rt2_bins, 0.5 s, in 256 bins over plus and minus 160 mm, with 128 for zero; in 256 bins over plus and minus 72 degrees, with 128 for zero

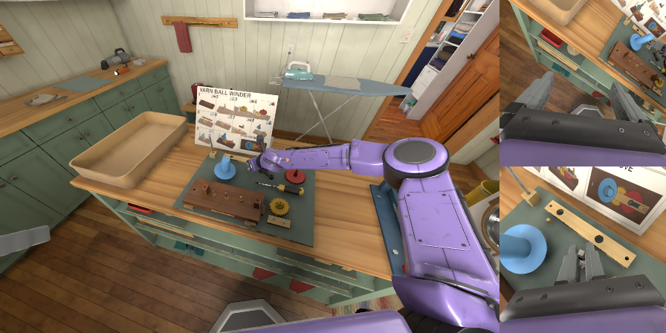R 668 -74 58, 66 30 -68, 42 -91 1, 15. L 289 404 283, 65 -15 -74, -1 -98 19, 94. Base. Head -6 46. Camera 130 -9 592, 69 -7 -72, -11 -99 0

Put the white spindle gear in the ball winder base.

0 120 137 170 128 128 131 255 128 128 128 128 128 128 0 128 128 128 128 128
